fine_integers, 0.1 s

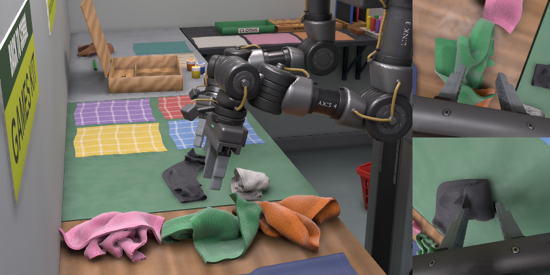R 405 -131 847, 36 36 -86, -61 -61 -50, 45. L 466 266 927, 24 1 -97, 4 -100 0, 48. Base. Camera 705 1404 1437, -18 -92 -34, -98 20 -1
40520,-13075,84673,-24434,10061,-2737,4516,46602,26563,92684,-31118,-578,-3871,4850,0,0,0

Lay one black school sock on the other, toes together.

40537,-12977,83863,-24477,9950,-2701,4216,46621,26573,92667,-31119,-579,-3870,4850,-3,0,-5
